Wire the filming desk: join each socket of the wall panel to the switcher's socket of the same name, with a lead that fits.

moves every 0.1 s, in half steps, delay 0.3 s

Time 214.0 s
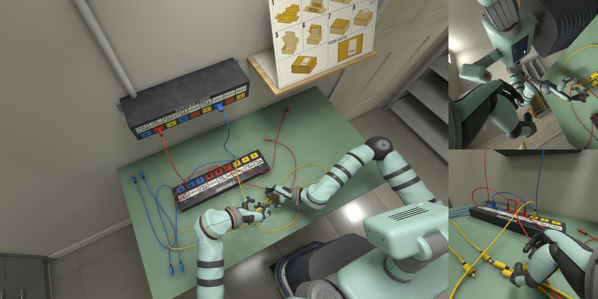C563 R539737312445577467449500586013t514521591i514558591m505536563e636688345 L522684297536550579409500542013t514479591i515443592m505463563e492675204

R467528480502500501500
R467532477
R470532480
R480528486e472512484
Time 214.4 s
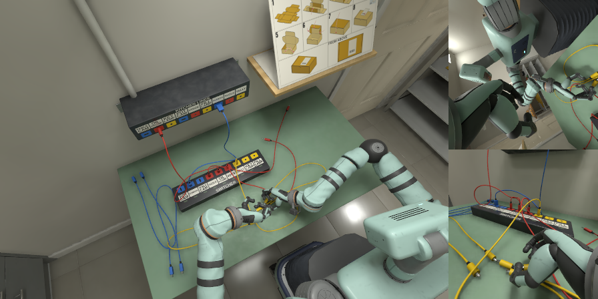C563 R534742308445577467449500586013t514521591i514558591m505536563e630692342 L522684297536550579409500542013t514479591i515443592m505463563e492675204

R491522492e480492486
R495512496e486488488
R500506497e492490494
Re496498499
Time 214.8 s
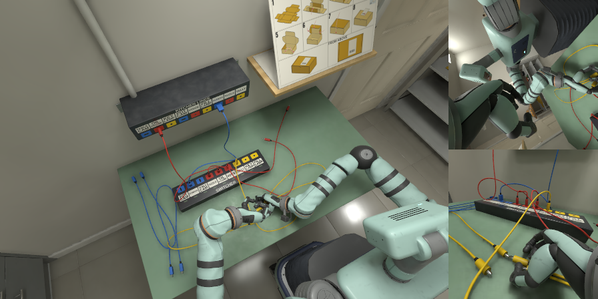C563 R528750305445577468449500586013t514521591i514558591m505536562e623694339 L522684297536550579409500542013t514479591i515443592m505463563e492675204

hold
hold
R501498498t500501500
hold
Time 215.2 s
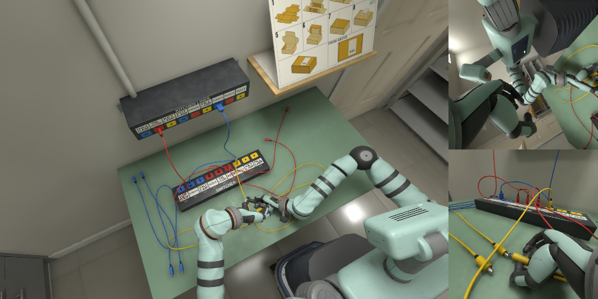C563 R528750305445577468449500586013t514521590i514558591m505537562e622693338 L522684297536550579409500542013t514479591i515443592m505463563e492676204

Rm499500501
Rt500504500i500496500
Rt500505500
Ri501495500
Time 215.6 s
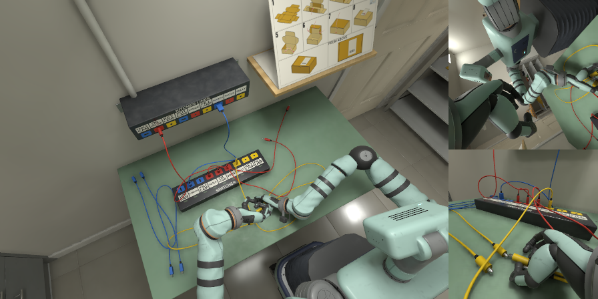C563 R528750305445577468449500586013t515522590i514558591m505536562e622693338 L522684297536550579409500542013t514479591i515443592m505463563e492675204

Rt499498500i500495500m501500500
Ri501495500
Ri500495500
Ri500495500
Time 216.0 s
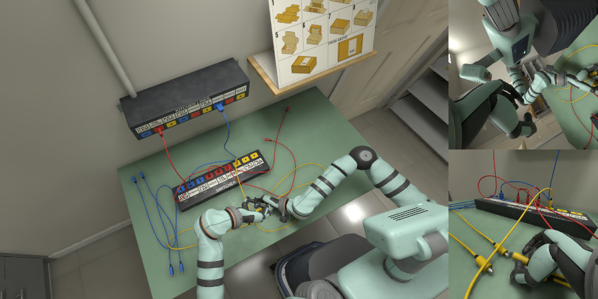C563 R528751305445577468449500586008t515524591i515553592m505536563e622693338 L522684297536550579409500542013t514479591i515443592m505463563e492675204

Ri500495500
Ri501495500
Ri501495500
Rt500504499i501497498m500500499
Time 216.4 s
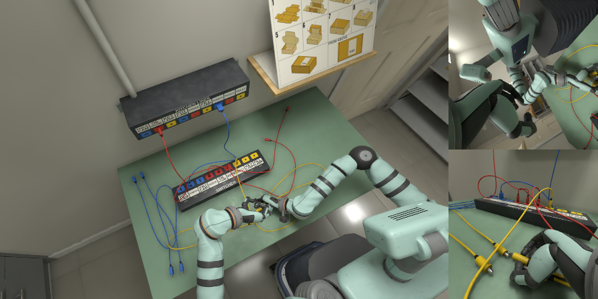C563 R528751305445577468449500586007t515522590i515547592m506536563e622693338 L522684297536550579409500542013t514479591i515443592m505463563e492675204

Rt500509497i501493495m500500497
Rt500510497
Rm500500497
Rt500509496i502491494m500500497
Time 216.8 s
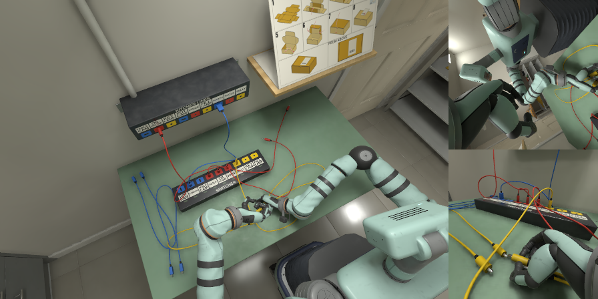C563 R528751305445577468449500586003t515525590i516544591m506537561e622693338 L522684297536550579409500542013t514479591i515443592m505463563e492675204

Rt501511494i503489492
Ri503488492m500500497
hold
Rm500500497
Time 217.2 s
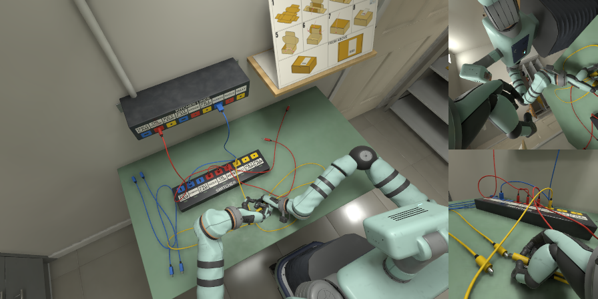C563 R528751305445577468449500586003t515526590i516545591m506537558e622693338 L522684297536550579409500542013t514479591i515443592m505463563e492675204

Rt500508496i502490493
Rt500505497i502492495m500500498
R503496500m500500498
R503488500m500501498
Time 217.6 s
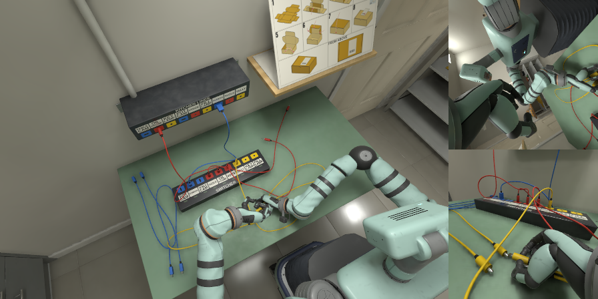C563 R528751305445577468449500586002t515526590i516545592m506537555e622693338 L522684297536550579409500542013t514479591i515443592m505463563e492675204

R503476497499500502500
R503460497
R505448497495504503500
R511444493484512507500
